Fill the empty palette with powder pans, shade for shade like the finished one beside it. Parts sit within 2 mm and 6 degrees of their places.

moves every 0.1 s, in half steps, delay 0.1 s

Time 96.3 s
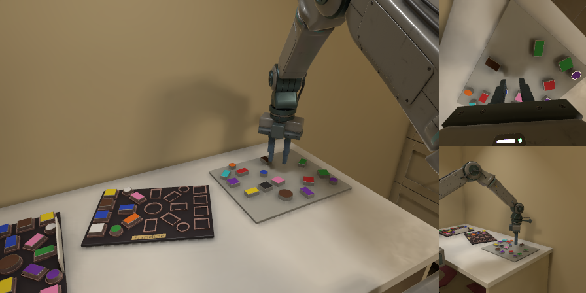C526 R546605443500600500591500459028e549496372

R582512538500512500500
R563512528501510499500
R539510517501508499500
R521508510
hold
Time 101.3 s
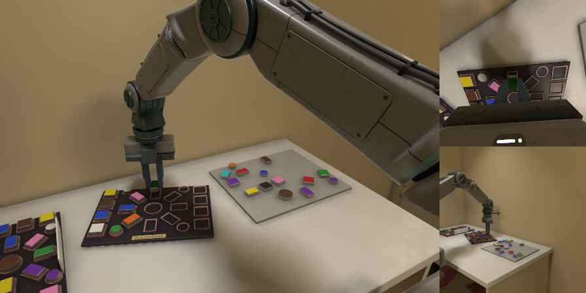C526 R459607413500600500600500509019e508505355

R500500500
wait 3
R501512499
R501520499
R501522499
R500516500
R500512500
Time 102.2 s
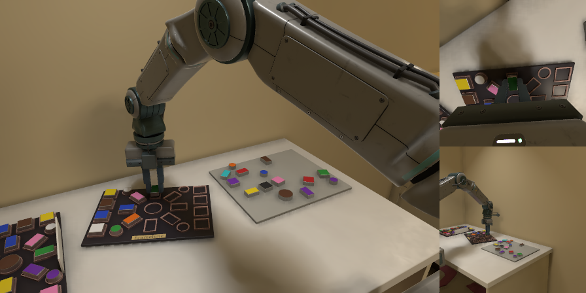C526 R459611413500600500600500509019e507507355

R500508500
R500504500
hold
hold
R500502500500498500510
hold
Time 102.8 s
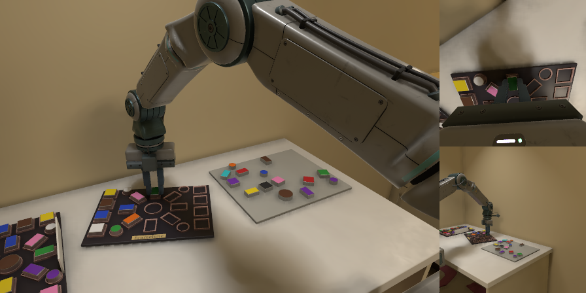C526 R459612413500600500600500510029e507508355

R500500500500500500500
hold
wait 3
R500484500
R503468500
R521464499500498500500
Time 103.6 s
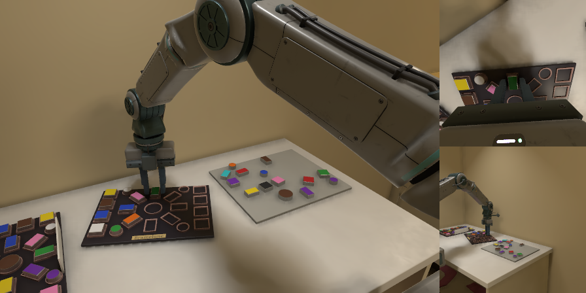C526 R459609413500600500600500510029e507506355

R544472499500498500513
R569484499500496500500
R589494497
R600500494500496500500
R608500496500496500500
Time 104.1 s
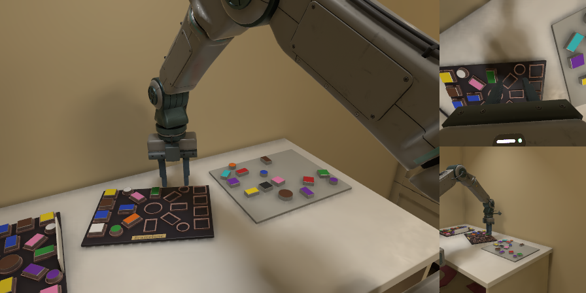C526 R478605412500600500599500513042e517493355

R610498496500496500500
R610498496500496500500
R608500496499496499500
R608500496499496499500
R608500496500496500500
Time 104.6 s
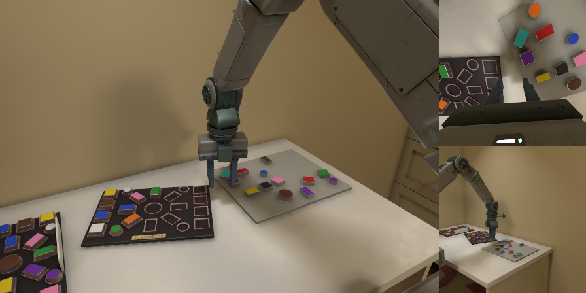C526 R507605411500600500599500516042e533483356

R609500494500496500500
R609504497500496500500
R606506497500496500500
R592510497500496500500
R569512497
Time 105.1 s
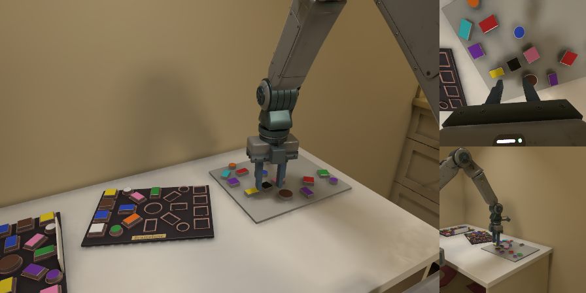C526 R535606410499600500598501520042e548478358

R542512498499498499500
R524508499
hold
R503502500
hold
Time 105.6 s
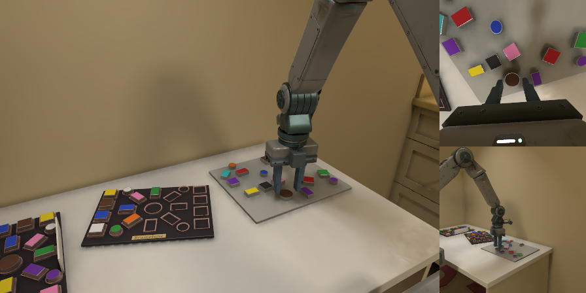C526 R542608409500600499598500521042e552479360

hold
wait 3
R499508501
R499518501
R499520501
R499514501
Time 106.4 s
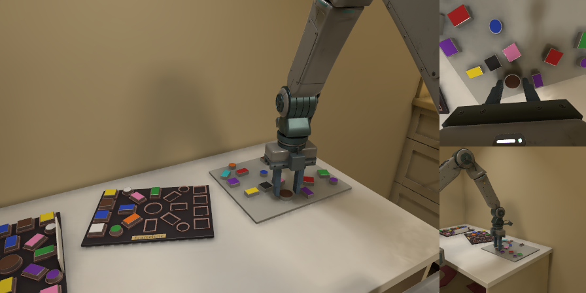C526 R541611410500600499598500521042e551480361

hold
hold
R500500500500500500487
hold
hold
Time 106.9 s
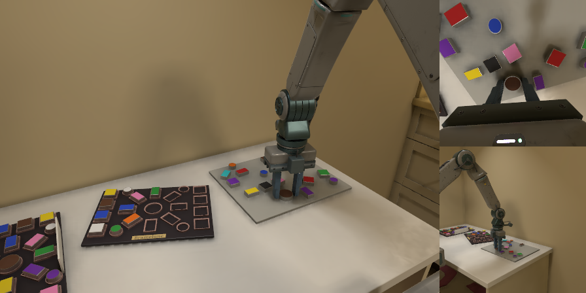C526 R541612410500600499598500521035e551481362

hold
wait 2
R500482500
R497466500
R480462497
R460468494
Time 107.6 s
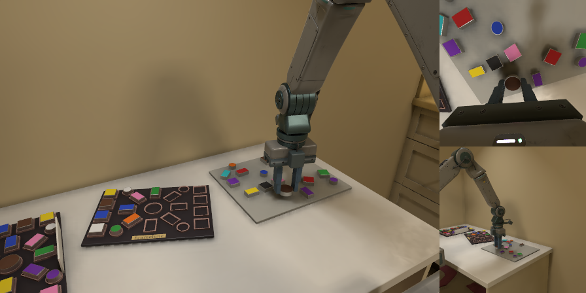C526 R540607410500600500598500521035e551478359

R434480489
R414492486
R401498485
R396500485
R393500485
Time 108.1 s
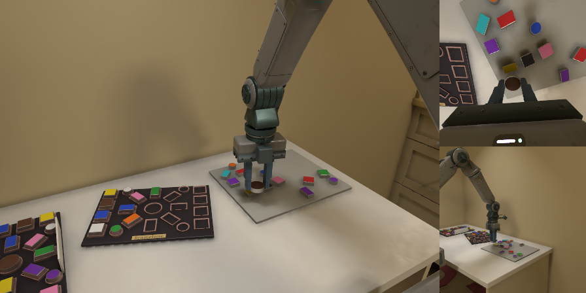C526 R517604406500600500598500521035e538478354

R394502483
R394500483
R394500483
R396500485
R396502485
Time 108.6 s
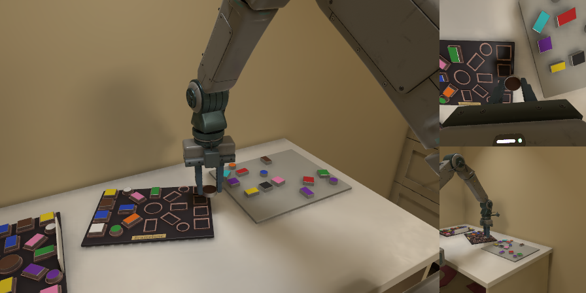C526 R488604402500600500598500521035e523484351

R396504485
R396506485
R411510486
R431512489
R458510494
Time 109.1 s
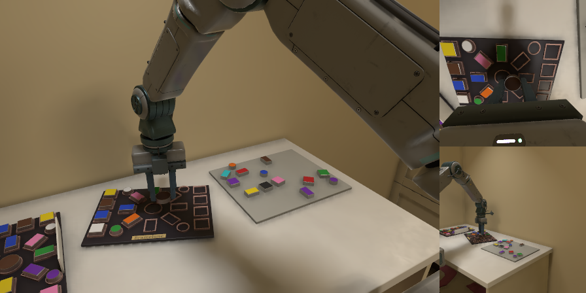C526 R464606399500600500598500521035e510493348

R477506497
R492502500
R497502500
hold
hold
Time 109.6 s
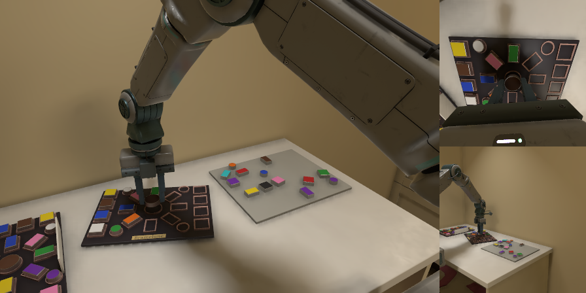C526 R460607398499600500598501521035e508495348

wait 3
R500510500
R500520500
R500520500
R500514500
R500512500
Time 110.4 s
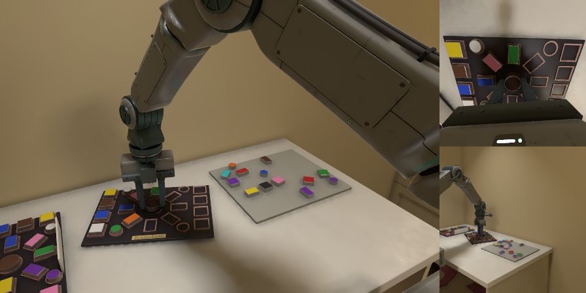C526 R460611398499600500598501521035e507497349

R500510500
hold
hold
R501502501500500500510
R501502501500500500508
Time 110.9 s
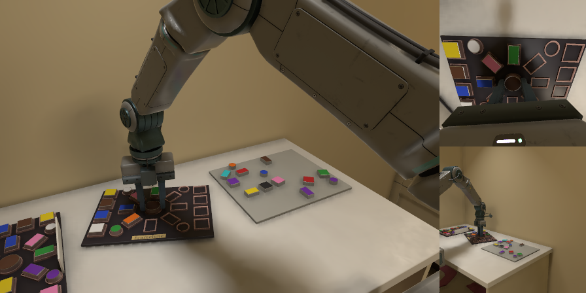C526 R460612398500600500598501521045e507498349

R500500500
hold
hold
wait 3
R500484500
R504470501500502500500
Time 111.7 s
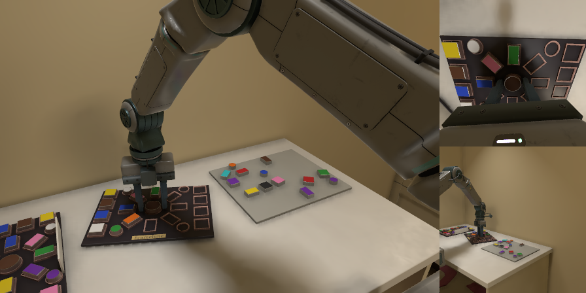C526 R460612398500600500598500521043e507497349

R517466512500508500500
R531474526500516500486
R550486543500522500500
R566496553499524499500
R577500562499526499500
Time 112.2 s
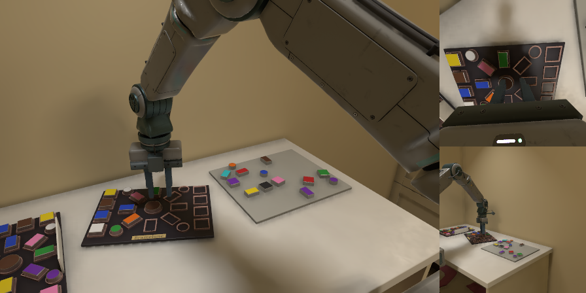C526 R469605405500600500600500508029e513493351

R578500566500526500500
R580500565500528500500
R581502566500528500500
R580506565500526500500
R577508565501526499500
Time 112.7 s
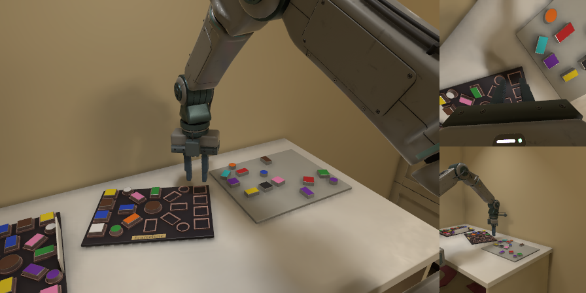C526 R490606422500600499599500484029e522495360

R567510554501524499500
R552512542500522500500
R534510529500514500500
R518508516500508500500
R506504506
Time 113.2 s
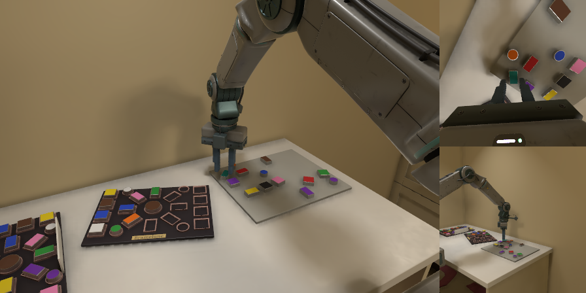C526 R504608434500600500594500466029e527499366

R503502500
hold
hold
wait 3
R499508501
R499514501
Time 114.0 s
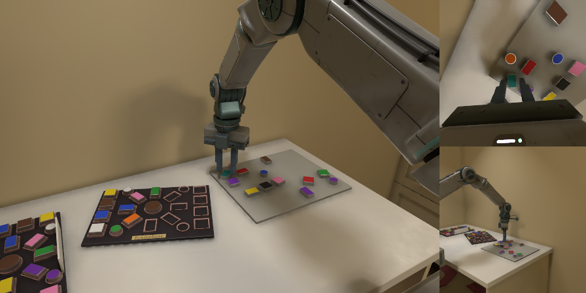C526 R505609434500600500594500465029e527500366

R499516501
R500512500
hold
R500502500
R500500500500500500486
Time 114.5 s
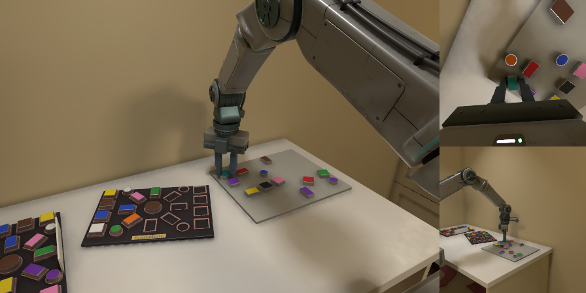C526 R504612434500600500594500465029e527502367

hold
R500500500
hold
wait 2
R500484500
R499470499500498500500
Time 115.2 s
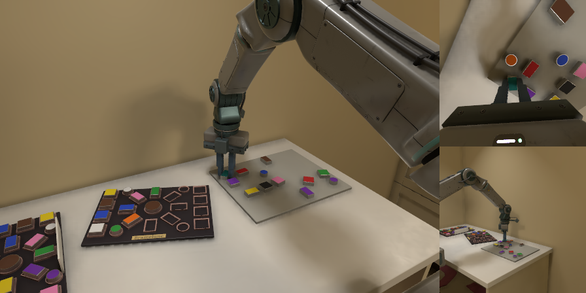C526 R504611434500600500594500465019e527501366

R493468490500488500500
R485476479500478500500
R476482467500470500500
R469484457500464500500
R465490450500462500500
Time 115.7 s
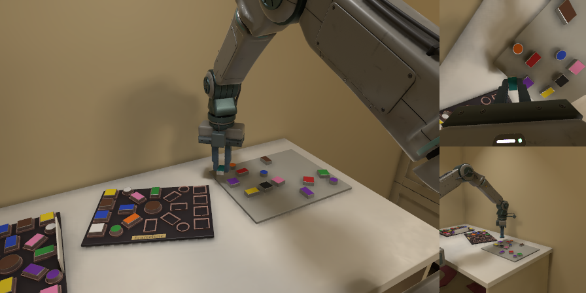C526 R499605427500600500599500486019e526494362

R464496449500462500500
R462500447500462500500
R465500447500462500500
R465498447500462500500
R462498447500462500500
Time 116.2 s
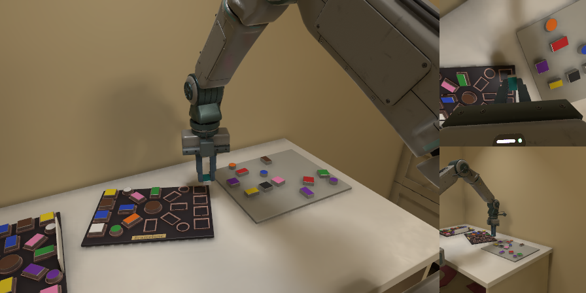C526 R490604414500600500598500521019e524489356

R462500447499462501500
R464502449499460501500
R465502447500462500500
R464502449500462500500
R462504447500462500500
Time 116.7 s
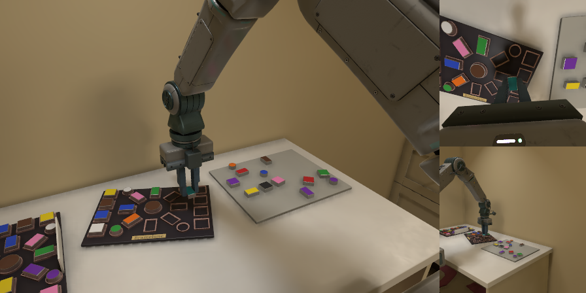C526 R480605400500600500584500554019e521486351

R465506450500462500500
R469510454500466500500
R476510464499470501500
R485508479499480501500
R493504490501490501500
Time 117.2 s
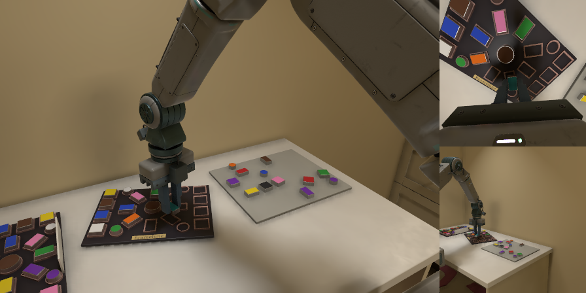C526 R472607390500600499565500576019e518486349

R497502494501496501500
R499500499500498500500
hold
hold
hold
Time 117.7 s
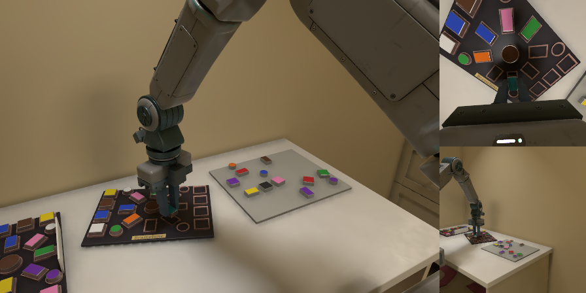C526 R472607389500600500564500577019e518486349

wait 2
R501510499
R501520499
R501522499
R500516500
R500512500
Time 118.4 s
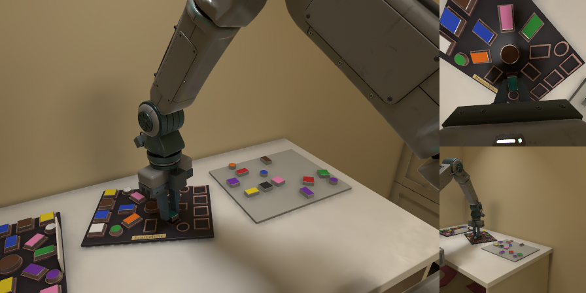C526 R472611389500600500564500577019e517488350

R500510500
hold
hold
R500502500500500500510
hold
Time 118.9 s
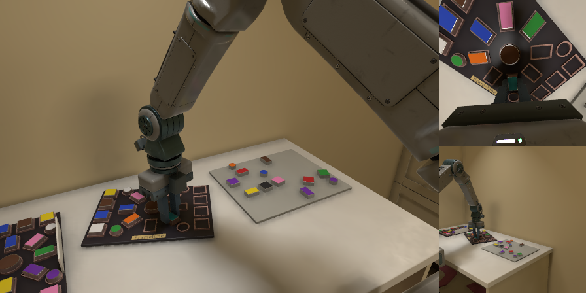C526 R472612389500600500564500577024e516489350

hold
hold
hold
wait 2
R500484500
R501468501
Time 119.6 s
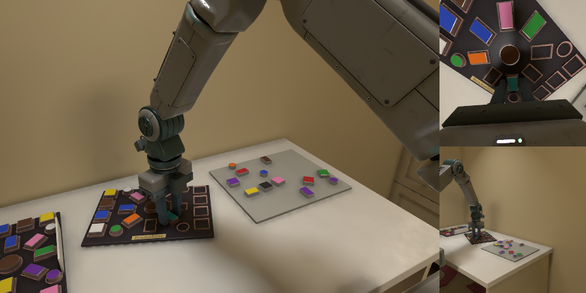C526 R472611389500600500564500577029e517488350

R513464513500504500500
R527472527500508500513
R542484549500512500500
R554494564500512500500
R564500571500514500500
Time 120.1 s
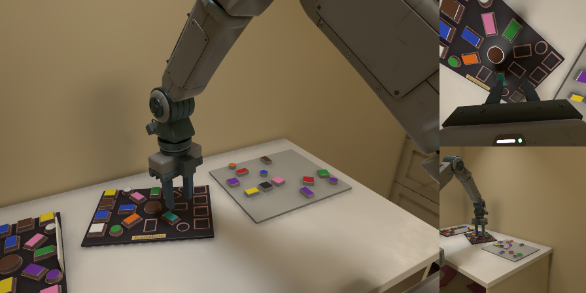C526 R480605398500600500569500572042e523485352

R567500574500514500500
R566500576500514500500
R566500576500514500500
R566502576500514500500
R566502576500514500500
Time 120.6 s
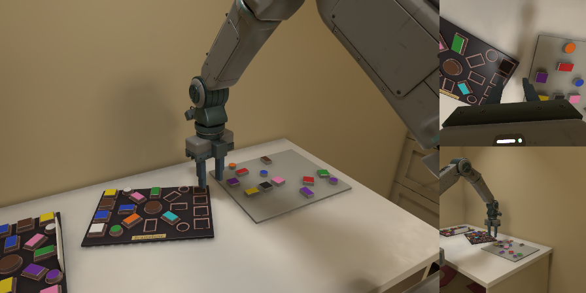C526 R498605418500600500578500563042e532489361

R567504577500512500500
R567508574500512500500
R556510563500512500500
R542512549501512501500
R527512530503508500500
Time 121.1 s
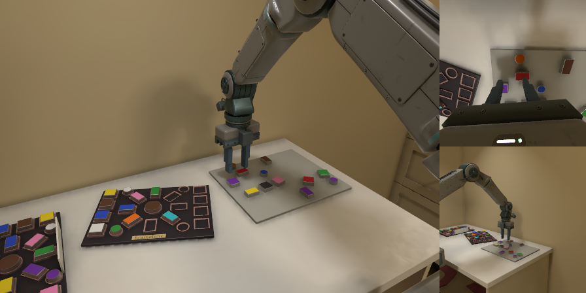C526 R514607435500600499585501553042e540497370

R515508516501504499500
R507504507
hold
hold
hold
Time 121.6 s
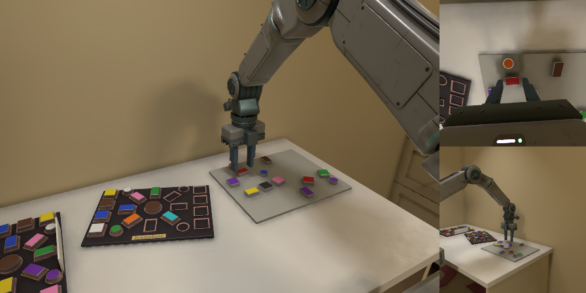C526 R516608437500600500585500552042e541498371

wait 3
R500508500
R500516497500498500500
R500518497
R500514500
hold
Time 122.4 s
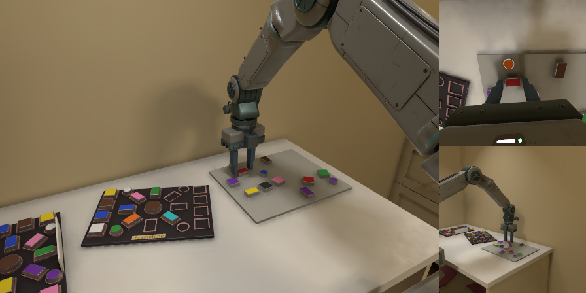C526 R516611437500600500585500553042e541500372

hold
R500500500500500500486
hold
hold
hold
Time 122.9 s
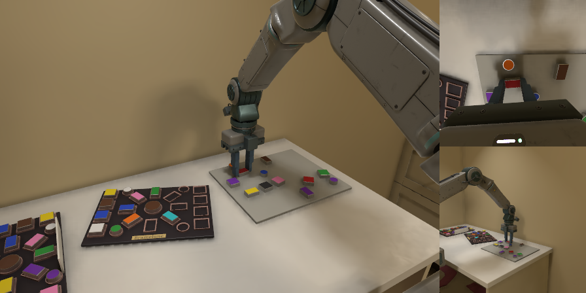C526 R516612437500600500585500553033e541500372

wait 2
R501484499
R499470496500498500500
R487464487500490500500
R472470474500478500500
R455480454500468500500
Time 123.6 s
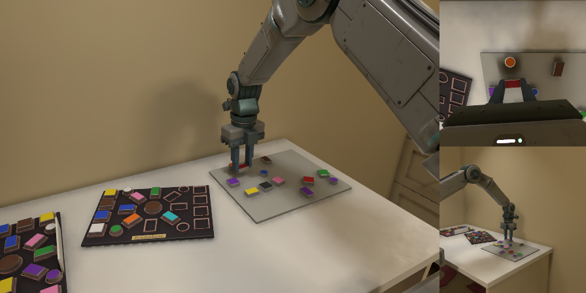C526 R514606435500600500582500557033e540495369

R443488441500462500500
R433496431499462501500
R431500430499462501500
R430500428500460500500
R430498428500460500500
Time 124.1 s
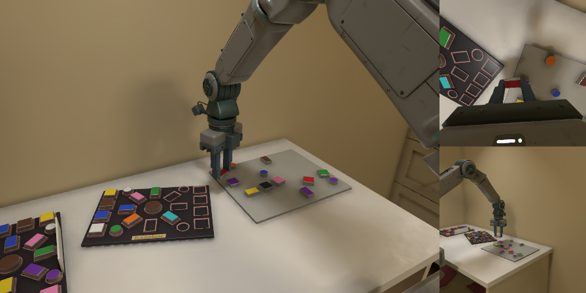C526 R498604419500600500558500581033e534489362

R429500427500462500500
R430500428500462500500
R430500428500460500500
R430500428499460501500
R430504428499462501500
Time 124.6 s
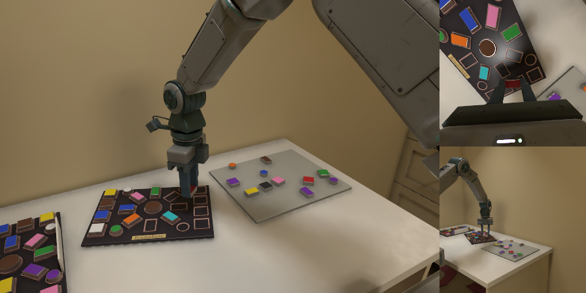C526 R479604400500600500525500597033e526487355

R432506430500462500500
R441510440501464501500
R455512454501470501500
R472510471499480501500
R485504484500488500500
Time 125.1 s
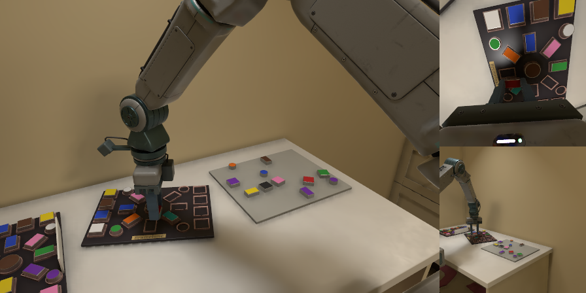C526 R463607385500600500494500600033e518489352

R494502494
hold
hold
R500500500
hold
hold
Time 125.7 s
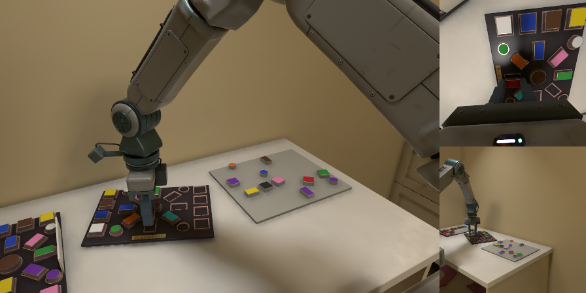C526 R462607383500600500490500600033e518489351

hold
R500510500
R499520499
R499522499
R500516500
R500510500
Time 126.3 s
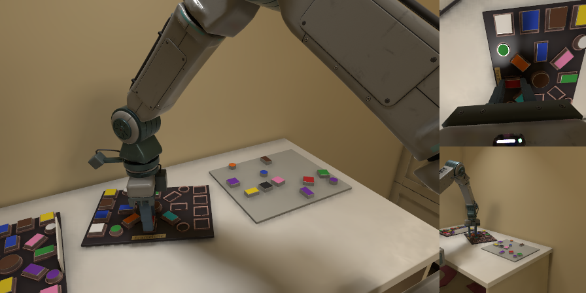C526 R462611383500600500491500600033e516491352

R500508500
R500506500
hold
hold
R500502500500500500510
hold
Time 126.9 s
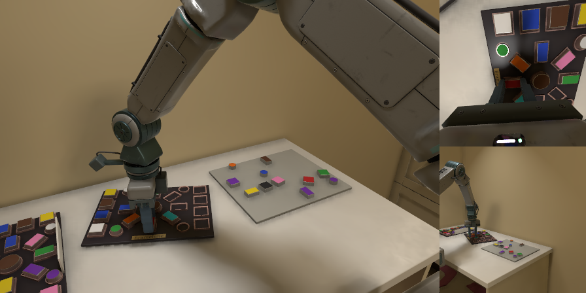C526 R462612383500600500491500600038e516492352

hold
hold
hold
R500498500
hold
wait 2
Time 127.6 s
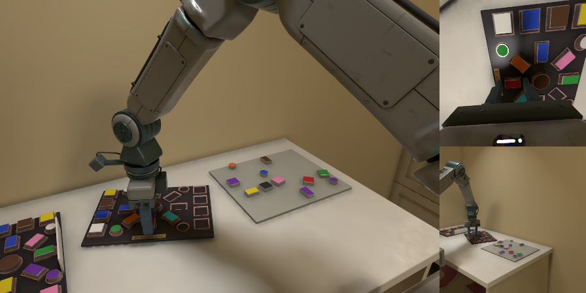C526 R462612383500600500490500600043e516492352

R500484500
R504470501
R517466509500496500500
R535472519500490500492
R556482532499486501500
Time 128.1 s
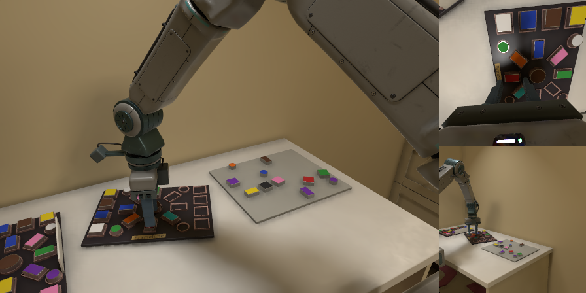C526 R465606385500600500487500599035e520487352

R575492539499484501500
R584500546500484500500
R589500548500484500500
R589500548500484500500
R590500549500484500500
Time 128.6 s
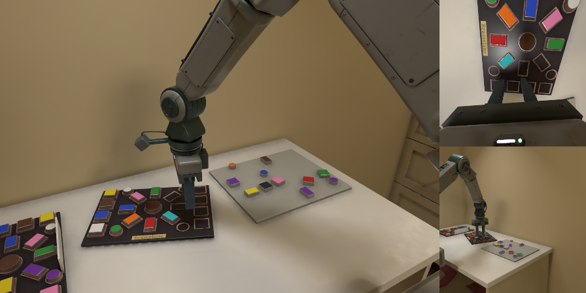C526 R487605397500600500473500596035e535484358

R590500549500484500500
R590500549500484500500
R590500546500484500500
R590502546500484500500
R590504549501484501500
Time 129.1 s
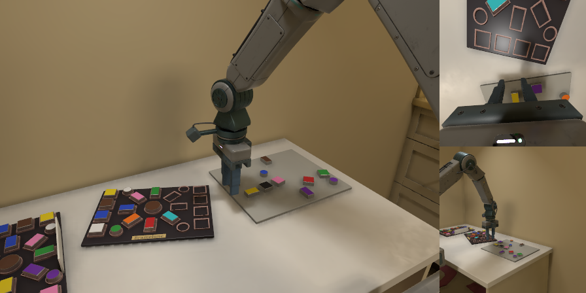C526 R511605409500600499458501591035e552483364

R587506549501484501500
R575510539501484499500
R558514530501486499500
R537512520500492500500
R521506513500496500500
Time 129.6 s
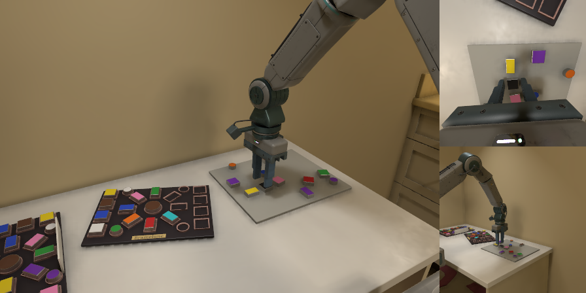C526 R529608419500600500447500585035e564486368

hold
hold
R500500500
hold
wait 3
R501512499
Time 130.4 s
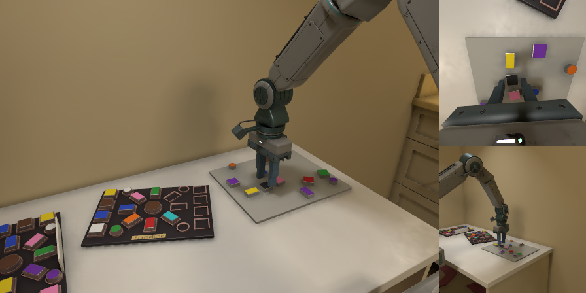C526 R530608419500600500447500585035e564487368

R501522496
R500520497
R500512500
hold
hold
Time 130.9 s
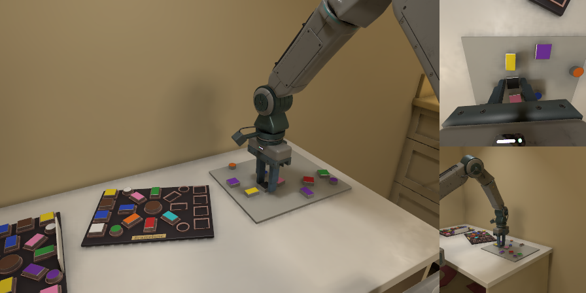C526 R530612419500600500447500585035e564489370

R500500500500500500487
R500502500
hold
hold
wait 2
R500484500
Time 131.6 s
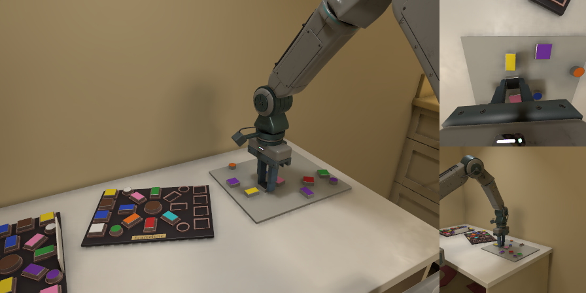C526 R530612419500600500447500585027e564489370

R497468497500502500500
R483462488500508500500
R463468480500516500500
R440480467500522500500
R423490455499524499500
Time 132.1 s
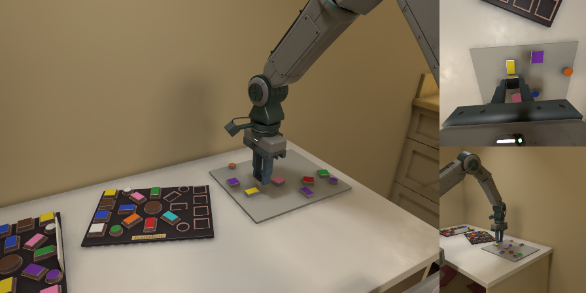C526 R523605415500600500456500590027e559483365

R413498448499526499500
R406502447500526500500
R404504445500526500500
R409506447500526500500
R423510455500524500500
